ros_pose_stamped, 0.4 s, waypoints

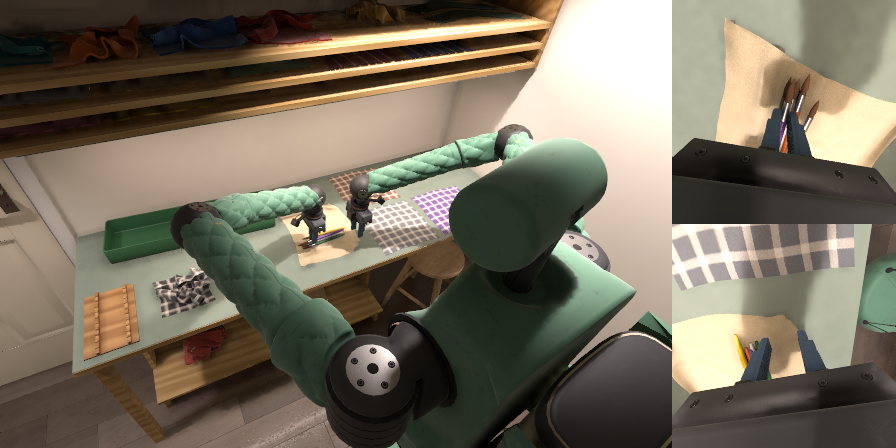R 735 -219 68, 0 0 -100, -100 1 0, 38. L 803 -62 39, 0 1 -100, 100 -3 0, 10. Base. Camera -77 426 1045, 61 -41 -68, -52 -85 4
right_pose: {position: {x: 0.7349, y: -0.2185, z: 0.0678}, orientation: {x: 0.702, y: -0.712, z: -0.003, w: 0.000}}
right_gripper: {position: 0.0376}
left_pose: {position: {x: 0.8032, y: -0.0620, z: 0.0387}, orientation: {x: -0.718, y: -0.696, z: -0.001, w: 0.004}}
left_gripper: {position: 0.0103}
base: {forward: 0.0000, left: 0.0000, turn_left: 0.000}

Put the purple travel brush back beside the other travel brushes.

right_pose: {position: {x: 0.7273, y: -0.2198, z: 0.0669}, orientation: {x: 0.674, y: -0.739, z: -0.003, w: 0.000}}
left_pose: {position: {x: 0.8073, y: -0.0643, z: 0.0382}, orientation: {x: -0.719, y: -0.695, z: -0.001, w: 0.003}}
left_gripper: {position: 0.0003}
